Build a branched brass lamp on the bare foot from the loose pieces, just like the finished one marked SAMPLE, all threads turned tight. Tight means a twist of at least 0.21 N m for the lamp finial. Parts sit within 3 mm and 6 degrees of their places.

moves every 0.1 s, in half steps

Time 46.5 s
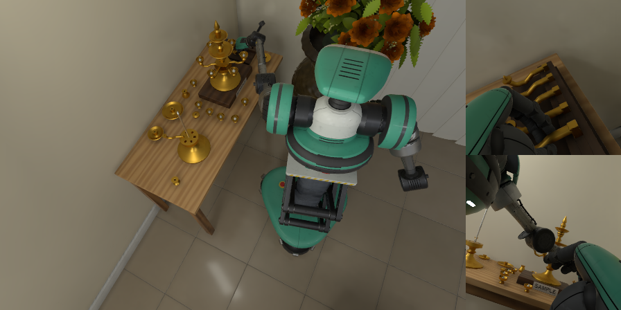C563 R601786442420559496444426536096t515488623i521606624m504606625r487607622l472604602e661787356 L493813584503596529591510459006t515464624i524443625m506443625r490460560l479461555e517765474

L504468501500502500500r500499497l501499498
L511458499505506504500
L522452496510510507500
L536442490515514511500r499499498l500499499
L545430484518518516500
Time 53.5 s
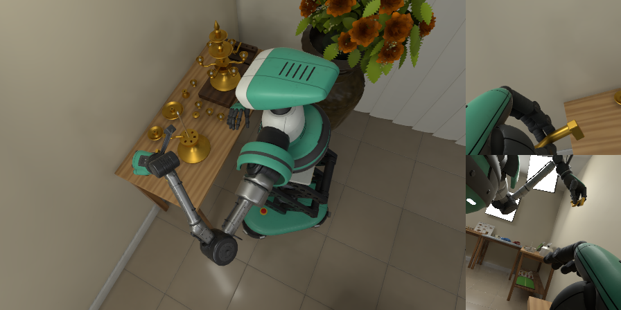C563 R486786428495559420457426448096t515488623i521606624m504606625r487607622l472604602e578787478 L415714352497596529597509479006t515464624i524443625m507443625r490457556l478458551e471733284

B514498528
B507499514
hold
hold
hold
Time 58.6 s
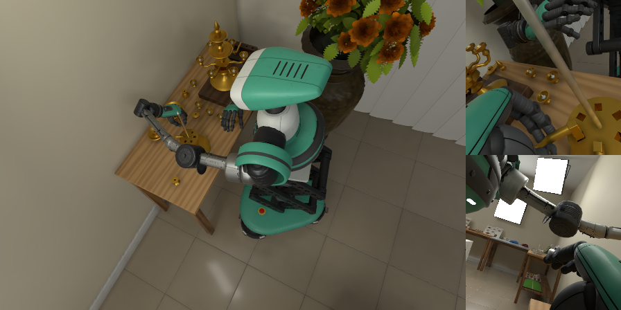C563 R481786427499559420460426446096t515488623i521606624m504606625r487607622l472604602e571787481 L415787438514599495413510452006t515464624i524443625m506443625r490457556l478458551e440744371

L500504500501502498500
L502508501
L501510503501502498500
L500508500
L500504500
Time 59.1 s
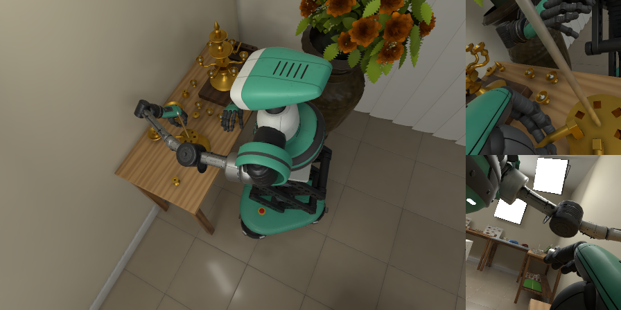C563 R481786427499559420460426446096t515488623i521606624m504606625r487607622l472604602e571787481 L415788438515599495412511453006t515464624i524443625m506443625r490457556l478458551e441744373

hold
hold
hold
L500500500
L500504500
hold
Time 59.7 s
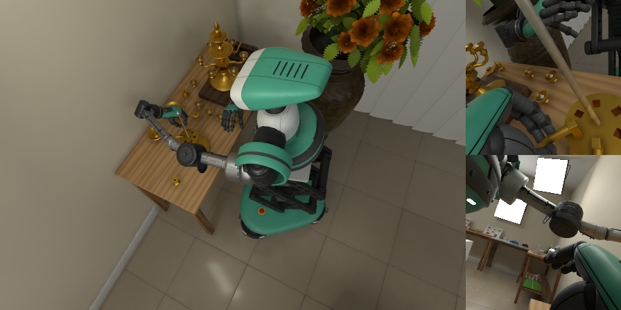C563 R481786427499559420460426446096t515488623i521606624m504606625r487607622l472604602e571787481 L415789438515599495412511453006t515464624i524443625m506443625r490457556l478458551e441744373

hold
hold
hold
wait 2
L501498498
hold
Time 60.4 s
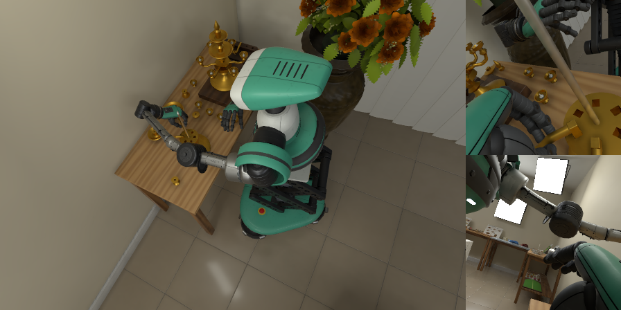C563 R481786427499559420460426446096t515488623i521606624m504606625r487607622l472604602e571787481 L415789438515599495412511453006t515464624i524443625m506443625r490457556l478458551e441745373

hold
L500498500
hold
hold
L500504500
L500510500
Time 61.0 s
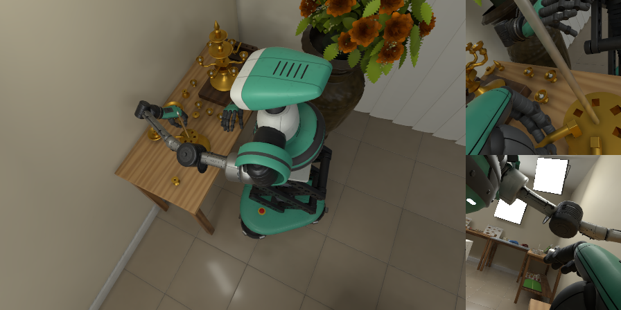C563 R481786427498559420460426446096t515488623i521606624m504606625r487607622l472604602e571787481 L415790438515599495412511453006t515464624i524443625m506443625r490457556l478458551e441745373

L500516500
L500516500
L500516500
L500514500
hold
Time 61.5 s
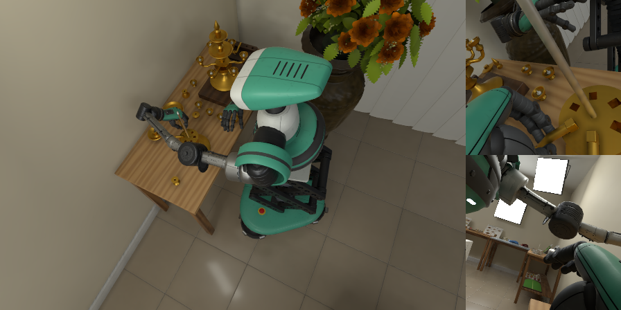C563 R481786427498559420460426446096t515488623i521606624m504606625r487607622l472604602e571787481 L415794438515599495412511453006t515464624i524443625m506443625r490457556l478458551e442746374

hold
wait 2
Ri501500500r500492501l500499501
Ri502500500m501500500r500462496l502480507
Rm502500500r502437471l505448499
Ri502500500m502500500r502445450l507437472
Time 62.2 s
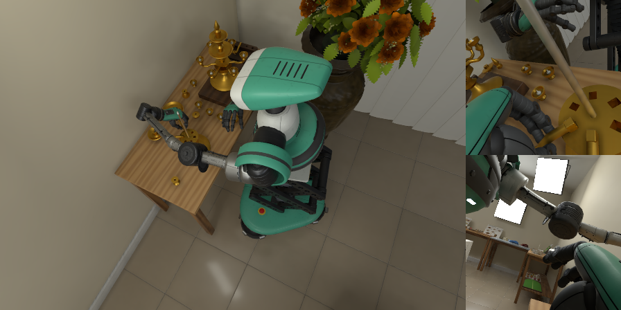C563 R481786427499559420460426446096t515488623i522605624m504606625r487583622l473593607e571787481 L415794438515599495412511453005t515463624i524444625m506443625r490457556l478458551e442746374

Rr502471451l505457452
Rr501494471
Rl500500481
Rr501501497
R495484503504494499500t500505501i500492501m500494500l501500498 L500502500t500491497i499504499m500505498
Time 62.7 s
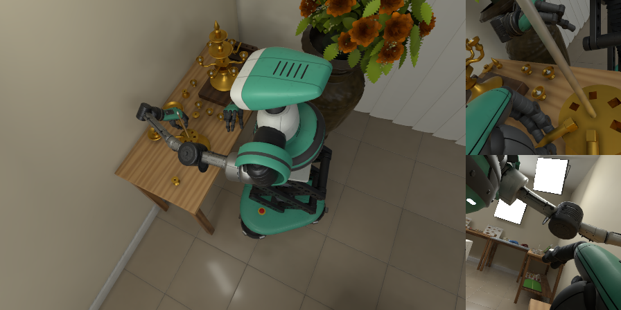C563 R481786427498559420460426446096t515488623i524605624m506606625r490540567l478539561e571787481 L415794438515599495412511453005t515463624i524444625m506443625r490457556l478458551e442746374

R486458506513486500500t500511501i500486501m500489500r500501499 Lt500501500i500501500m500501500
R476430511521478500500t500511501i500486501m500488500 Li500499500m500499500
R472410516523474501500t500513500i500489500m500488500 Lt500502500i500498500m500498500
R475396521522474503500t500512500i500489500m500488500 Lt500502500i500497500m500497500
R481388528520478504500t500513500i500489500m500488500 L500498500t500503500i500497500m500497500
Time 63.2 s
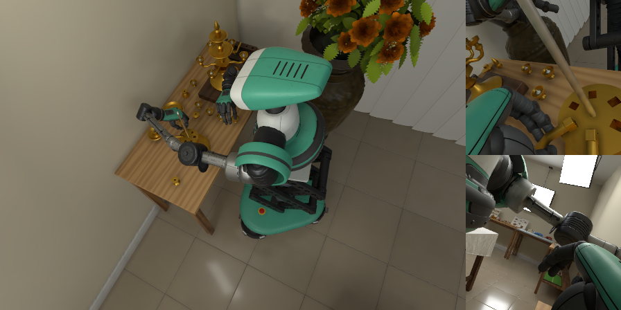C563 R476769431511571431472436429069t515504624i524587626m506590625r490540566l479539560e549786497 L415794438515599495412511453010t515466624i523442625m506441625r490457556l478458551e442746374

R490386532517484507500t500513500i500489500m500488500 Lt500505500i500494500m500494500r500502504l500501503
R498386539512492510500t500512500i500488500m500488500 L502496501t500505500i500494500m500494500
R507390546505498512500t500510500i500488500m500488500 L500490500r500502507l501502506
R511392552500504513500t500509500i500494500m500488500 L499480497r500500504l500501503
R516398557498508514500t500509500i500494500m500495500 L497470497r500500504l500500503
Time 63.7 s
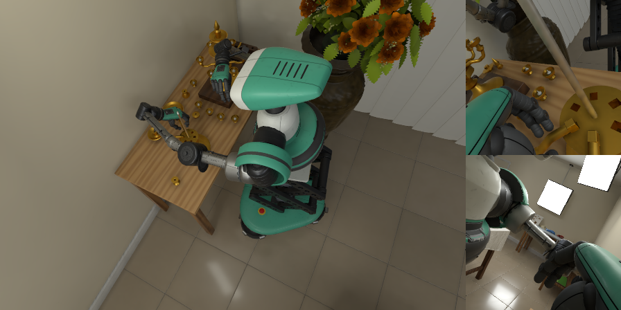C563 R476741442509578439481441422034t515521624i524569626m506571625r490540566l479539560e530776508 L415792438515599495412511453022t515471624i524435625m506434625r490459562l479460556e442745374

R518402562495512515500t500503500m500495500 L497468497500498500500m501500500l500500502
R520406569490516518500t500503500 L494462492503492503500r500500502
R523412576487520521500t500502499i500497499m500497499l500500499 L490454484507486504500r500500502
R524420585487524523500t501509498i499495498m500495498r500500498l500500498 L479452466511478504500l500500501
R524430591486528525500t500501500i500499500m500499500r500499500l500500499 L467458446515468500500r500501501e482514402
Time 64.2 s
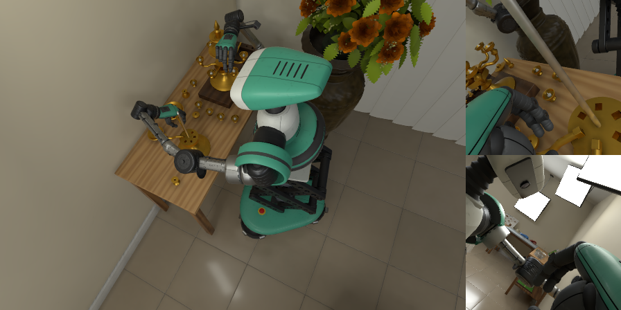C563 R480718459486574434481432429021t515528624i524564625m506565625r490540566l479539559e529771512 L412782435513599501417511446023t515472624i524435625m507434625r490459565l478460558e439745364

R524440599485532527500t500505500i500498500m500498500r500500499l500500499 L459474422514458494500r500501501e490522384
R523452603485534527500t499497501i500503501m500502501r500500501l500500501 L458490405512454487500l501501501e502530379
R519466608488536526500 L467506396509454484500e515538377
R515478614488538526500 L477518390507454483500
R512492617488540526500 L488526390507452485500
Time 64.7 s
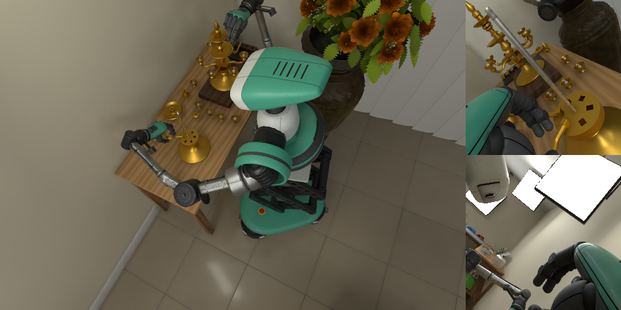C563 R484705485451558435479420444022t515528624i523565625m506565625r490540566l479539560e531774510 L404781413518597516444524420023t515472624i524435625m507434625r490460566l479461559e440753334

R510506618488542524500 L494534389507452485500
R506520617491544522500 L498540393507452485500
R501530613494546519500 L497544394509454486500e567512391
R497542610495546515500 L497542401508456488500
R494552607498546512500 L498538411507460490500
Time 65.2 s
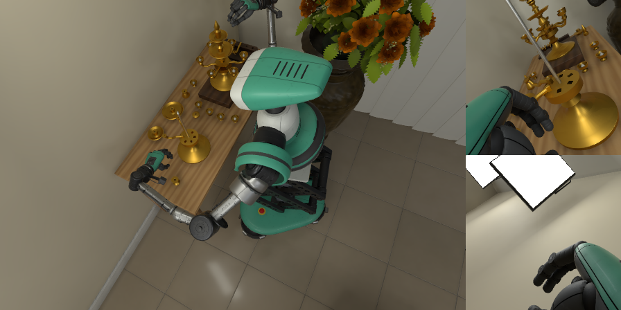C563 R484709514421542455477412459022t515528624i523566625m506565625r490540566l479539560e532780504 L403790387520593531484534407023t515472624i524435625m507434625r490460566l479461559e456758305

R493560603500546508500 L500532425507466492500
R491566598501546504500 L500526439506472495500
R491574591502546501500 L500516458503480497500
R492582586501544496500
R494586582503542490500 L501502496
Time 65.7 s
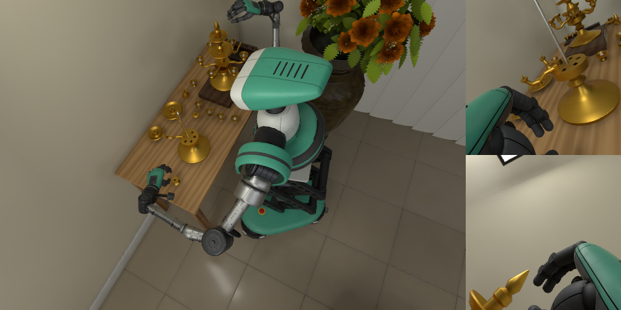C563 R482725539408538488467411469022t515528624i523566625m506565625r490540566l479539560e533787497 L403796374516591539506538408023t515472624i524435625m507434625r490460566l479461559e466757294

R493588575503542484500
R497590570502540480500 L500500500
R498592566499538475500
R501594563499536470500
R502594561498536466500
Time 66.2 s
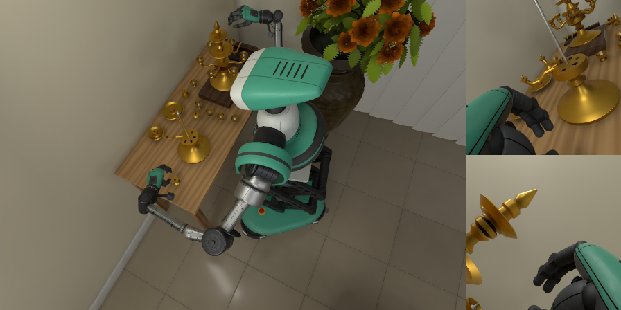C563 R481748558418554518444419484022t515528624i523566625m506565625r490540566l479539560e538791490 L403796374517591539506538408023t515472624i524435625m507434625r490460566l479461559e466757294

R504594560497536463500
R506594561495536461500
R509596559493534460500
R509598557492532460500
R508600555492532460500
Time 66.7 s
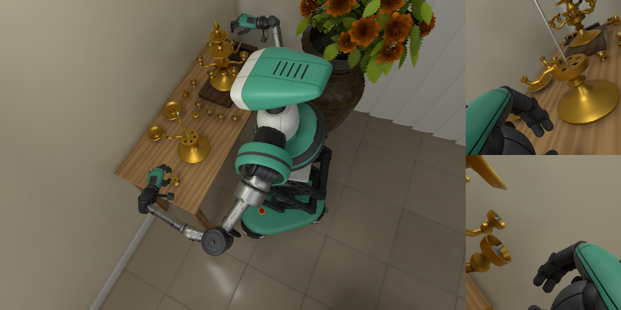C563 R483771573444575534421439504022t515528624i523566625m506565625r490540566l479539560e545791489 L403796374517591539506538408023t515472624i524435625m507434625r490460566l479461559e466757294

R509600551492532460500
R510598543493530462500
R508592534495526469500
R507582525497520476500
R504568516500516481500
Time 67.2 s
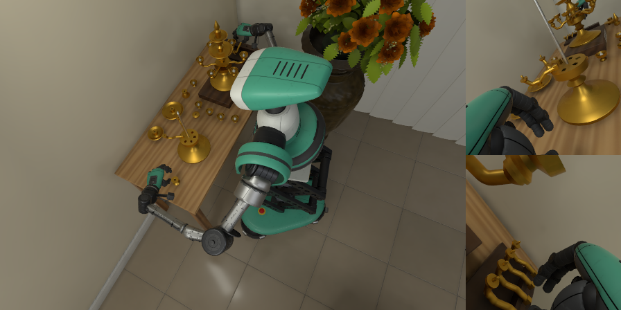C563 R487797585480590538410468530022t515528624i523566625m506565625r490540566l479539560e547791489 L403796374517591539506538408023t515472624i524435625m507434625r490460566l479461559e466757294

R502546507502510488500
R501522503
hold
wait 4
R498498499
hold
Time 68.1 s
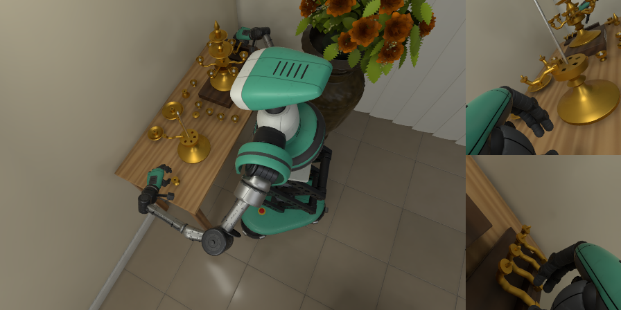C563 R487804586487591540410472534022t515528624i523566625m506565625r490540566l479539560e547792488 L403796374517591539506538408023t515472624i524435625m507434625r490460566l479461559e466757294

hold
hold
R491514503498500499500
R481530507
R478540510
R481542509
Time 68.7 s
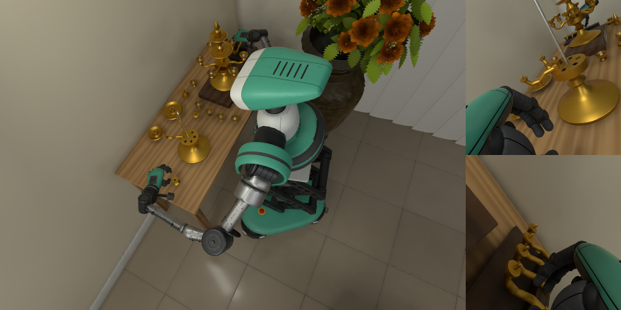C563 R484810588487591539410473534022t515528624i523566625m506565625r490540566l479539560e545791488 L403796374517591539506538408023t515472624i524435625m507434625r490460566l479461559e466757294

R486536506
R489528503
R496516501
hold
hold
R500498500
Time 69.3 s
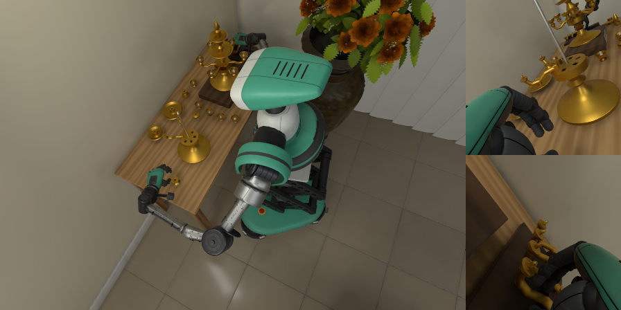C563 R482815588487591539410473534022t515528624i523566625m506565625r490540566l479539560e544792488 L403796374517591539506538408023t515472624i524435625m507434625r490460566l479461559e466757294

hold
Rt500505500i500495500m500495500
hold
Rt500505500i500495500
Rt500504500i500495500m500495500
Rt500504500i500495500m500495500
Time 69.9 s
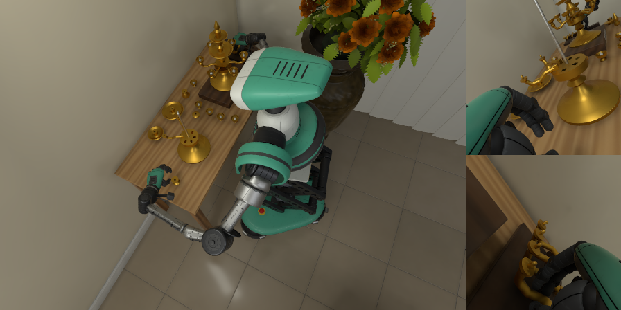C563 R482814588487591539410473534011t515533624i523559626m506559625r490540566l479539560e544792488 L403796374517591539506538408023t515472624i524435625m507434625r490460566l479461559e466757294

Rt500499500i500495500m500495500
Ri500494500m500495500
Rt500505499i500498499m500498499
Rt501514496i499496498m500496497r500500498l500500498
Rt502522493i498494497m500494496r500500497l501500497
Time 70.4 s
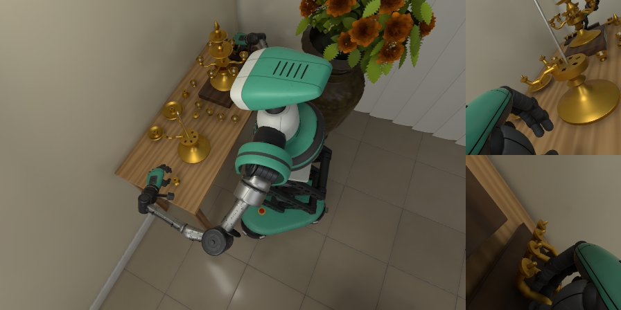C563 R482815588487591539410473534007t515534624i524556626m506557625r490540565l478539559e544792488 L403796374517591539506538408023t515472624i524435625m507434625r490460566l479461559e466757294

R500498500t502521492i498491496m500492495
R500492500i498490496m499491496r500500497l501501497
R500484500t502519493r500500497
R500478500l501500498
R500474500r500500497l500500498e493500502
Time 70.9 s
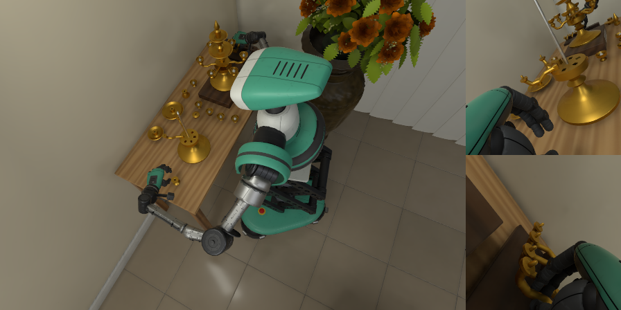C563 R482812588487591539410473534006t515535624i523556625m506556625r490540561l479540555e544791489 L403796374517591539506538408023t515472624i524435625m507434625r490460566l479461559e466757294

R500470500
R496458501499498504500r500501497l500500498
R489444501498494508500
R484430499495490511500r500501498l500501498
R478414495493486515500
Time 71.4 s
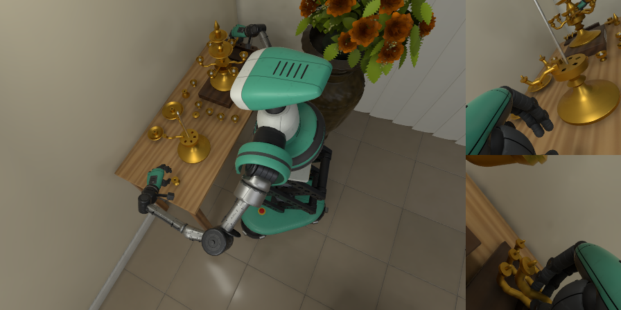C563 R479799588480591536410468530006t515535624i523556625m506556625r490541557l479540552e543790492 L403796374517591539506538408023t515472624i524435625m507434625r490460566l479461559e466757294

R474400490494484519500
R470390482494482521500r499501499l500501499
R466390475493482523500
R464390468493482523500
R461394463495484522500r500502499e473482521
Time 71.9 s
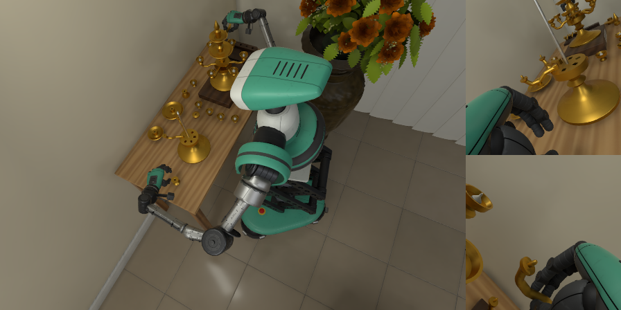C563 R470772582459587527414454519006t515535624i523556625m506556625r490542556l478542551e539784500 L403796374517591539506538408023t515472624i524435625m507434625r490460566l479461559e466757294

R462392459499486518500e473482521
R462394453502486515500e475482520
R465396450504484514500
R465398450507484511500
R464398447510484509500
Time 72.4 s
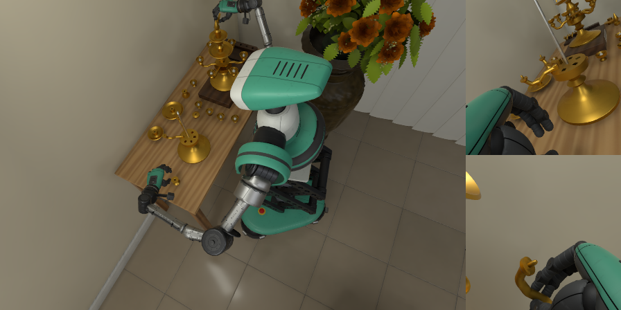C563 R461746570446581523418444506006t515535624i523556625m506556625r490543556l478542551e533779505 L403796374517591539506538408023t515472624i524435625m507434625r490460566l479461559e466757294

R465398443512484508500
R465400439512484508500
R465404437513484506500
R466406433513484504500
R468410427514482502500
